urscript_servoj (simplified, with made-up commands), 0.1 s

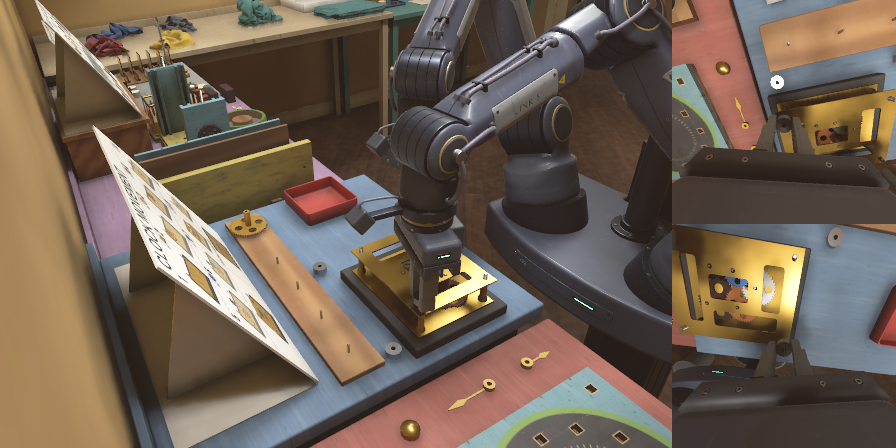R joints -11 17 12 108 -24 65 -159, 390 -132 101, 0 0 -100, 24 -97 0, 21. L joints -62 61 -70 79 37 76 160, 501 29 87, 0 0 -100, -28 -96 0, 21. Torso joints 453. Base. Camera 835 442 553, -38 -74 -55, -87 48 -5
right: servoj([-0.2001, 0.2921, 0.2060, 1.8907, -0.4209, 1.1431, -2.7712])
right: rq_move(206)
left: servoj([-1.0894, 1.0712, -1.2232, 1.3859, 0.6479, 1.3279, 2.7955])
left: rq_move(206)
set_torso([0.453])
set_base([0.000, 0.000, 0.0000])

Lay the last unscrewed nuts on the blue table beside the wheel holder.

right: servoj([-0.2230, 0.3138, 0.1255, 1.8392, -0.4042, 1.1468, -2.3710])
right: rq_move(254)
left: servoj([-1.0857, 1.0535, -1.2135, 1.3635, 0.6235, 1.3468, 2.7450])
left: rq_move(254)
set_base([0.000, 0.000, -0.0004])
